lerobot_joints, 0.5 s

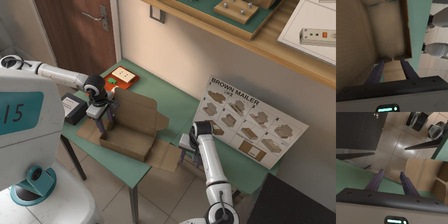R joints 91 37 -92 82 -89 88 -152, 534 -218 32, 0 0 -100, -28 96 0, 60. L joints 100 45 -95 112 -84 87 -9, 424 173 74, 3 -3 -100, -97 -26 -2, 59. Torso joints 271. Base. Camera 68 -341 955, 53 31 -79, 60 -80 9
{"right_j1.pos": 90.8, "right_j2.pos": 37.4, "right_j3.pos": -92.3, "right_j4.pos": 81.9, "right_j5.pos": -89.0, "right_j6.pos": 88.2, "right_j7.pos": -151.6, "right_grip.pos": 47, "left_j1.pos": 100.0, "left_j2.pos": 45.4, "left_j3.pos": -95.4, "left_j4.pos": 111.9, "left_j5.pos": -83.7, "left_j6.pos": 86.7, "left_j7.pos": -8.8, "left_grip.pos": 46, "t1.pos": 270.6, "forward.pos": 0.0, "left.pos": 0.0, "turn_left.pos": 0.0}

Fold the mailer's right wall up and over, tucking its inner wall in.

{"right_j1.pos": 89.2, "right_j2.pos": 36.2, "right_j3.pos": -94.0, "right_j4.pos": 81.7, "right_j5.pos": -90.0, "right_j6.pos": 85.4, "right_j7.pos": -150.7, "right_grip.pos": 47, "left_j1.pos": 98.1, "left_j2.pos": 45.2, "left_j3.pos": -96.6, "left_j4.pos": 110.8, "left_j5.pos": -84.4, "left_j6.pos": 85.3, "left_j7.pos": -9.8, "left_grip.pos": 48, "t1.pos": 268.1, "forward.pos": -0.1, "left.pos": 0.0, "turn_left.pos": 0.0}
